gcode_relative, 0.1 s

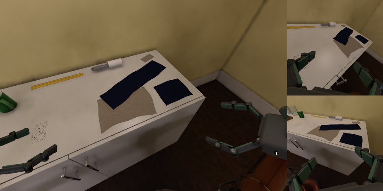R 369 -347 1016, 76 28 -58, 48 -85 21, 138. L 586 227 985, 53 -66 -53, -76 -65 6, 138. Camera 303 -33 1396, 57 -28 -77, -43 -90 0

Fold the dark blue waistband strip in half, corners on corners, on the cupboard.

T1 G91 G1 X9.4 Y-1.4 Z5.7 A1.5 B0.4 C1.0 S138.0
